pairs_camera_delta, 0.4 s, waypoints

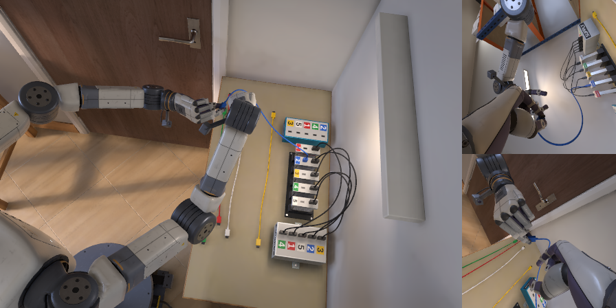R 37 -106 1058, 25 36 90, -24 -88 42, 17, tips 15 24 125, 15 69 125, 6 43 74, -10 40 66, -21 39 60. L -34 -143 1094, 96 -21 18, -27 -66 70, 0, tips 15 -37 125, 16 -55 126, 7 -45 62, -10 -43 56, -22 -42 51. Base. Camera 2000, 4 -40 -91

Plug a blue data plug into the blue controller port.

R: position x=-46 y=-46 z=+3 rotation rx=-2.2 ry=-12.9 rz=-5.4 grip=-1 thumb thumb_x=+0 thumb_y=+1 thumb_z=+0 index index_x=+0 index_y=+0 index_z=+0 middle middle_x=+0 middle_y=+0 middle_z=+0 ring ring_x=+0 ring_y=+0 ring_z=+0 little little_x=+0 little_y=+0 little_z=+0 | L: position x=+6 y=+20 z=+29 rotation rx=+21.0 ry=+0.1 rz=-2.1 thumb thumb_x=+1 thumb_y=-17 thumb_z=-6 index index_x=+3 index_y=+19 index_z=-8 middle middle_x=+0 middle_y=+0 middle_z=+1 ring ring_x=+0 ring_y=+0 ring_z=+0 little little_x=+0 little_y=+0 little_z=+0 | base forward=+0 left=+0 turn_left=+0.0
